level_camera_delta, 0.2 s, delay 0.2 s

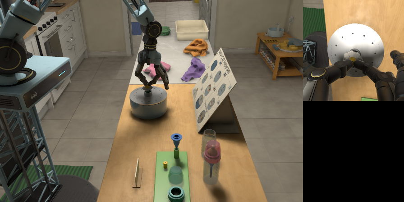R -47 634 1261, -10 99 1, 99 10 -7, 0, tips 0 -14 173, 30 96 175, 0 10 175, -30 96 176. Base. Camera 804, -2 51 86, 100 5 0

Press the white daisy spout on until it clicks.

R499484499500500500544t500476503i500524486m500526502r500523486 B500500500
